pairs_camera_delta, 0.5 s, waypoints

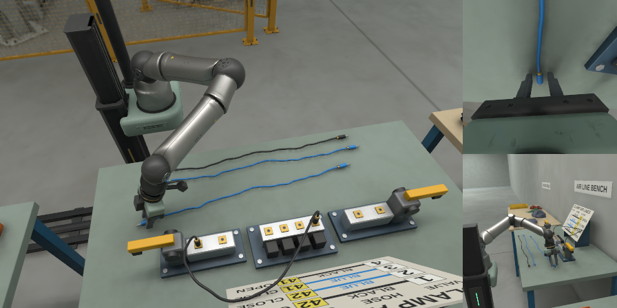R -260 204 888, -29 73 62, 45 68 -58, 31. Base. Camera 821, -3 -64 -76

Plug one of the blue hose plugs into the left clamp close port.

position x=+115 y=-78 z=-29 rotation rx=-4.5 ry=+27.9 rz=+16.1 | base forward=+0 left=+0 turn_left=+0.0
